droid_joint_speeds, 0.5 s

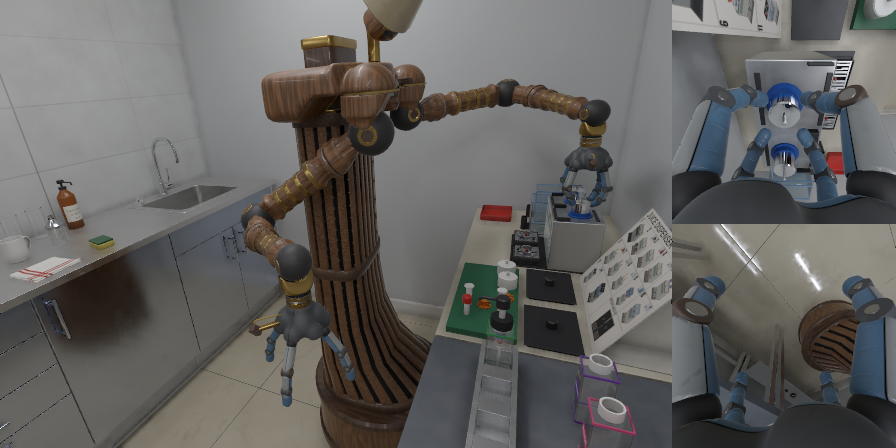R joints -6 -58 71 130 54 -97 -131, 3 -617 56, 0 0 -100, 0 100 0, 195, tips 0 -110 179, 109 0 179, 0 109 179, -109 0 179. L joints 41 95 -98 101 -87 81 -80, 694 178 253, 2 0 -100, -76 -65 -1, 68, tips 0 44 179, 44 0 179, 0 -43 179, -44 0 179. Torso joints 361. Base. Camera 383 -1243 695, -37 86 -36, 93 36 -9

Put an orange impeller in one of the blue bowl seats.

[0.00, 0.00, 0.00, 0.00, 0.00, 0.00, 0.00, 0.00, 0.000, 0.000, 0.000, 0.000, 0.000, 0.000, 0.000, 0.000, 0.000, 0.000, 0.000, 0.000, 0.00, 0.01, 0.02, 0.00, 0.02, 0.01, 0.00, 0.63, 0.000, 0.010, 0.003, 0.016, 0.000, 0.005, 0.000, -0.010, 0.003, -0.015, 0.001, 0.004, 0.000, 0.000, 0.000, 0.000]
